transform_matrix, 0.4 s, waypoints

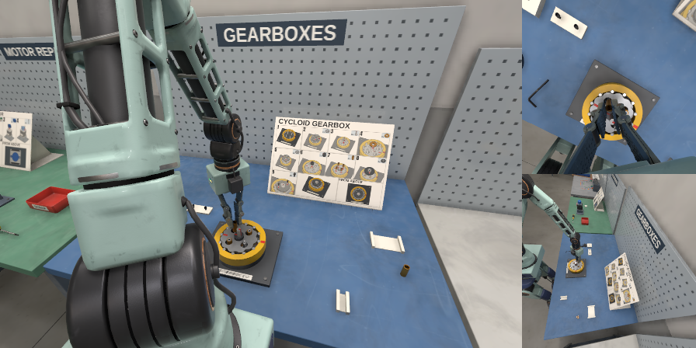R 388 86 104, 0 0 -100, 73 -69 -1, 14. Base. Camera -72 -148 584, 80 25 -54, 28 -96 -3
matrix: 0.688 0.726 -0.003 0.388 0.726 -0.688 0.005 0.086 0.001 -0.006 -1.000 0.104; gripper: 0.014
base: 0.000 0.000 0.000

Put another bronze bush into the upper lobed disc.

matrix: 0.688 0.726 0.005 0.388 0.726 -0.688 0.002 0.086 0.005 0.002 -1.000 0.095; gripper: 0.007
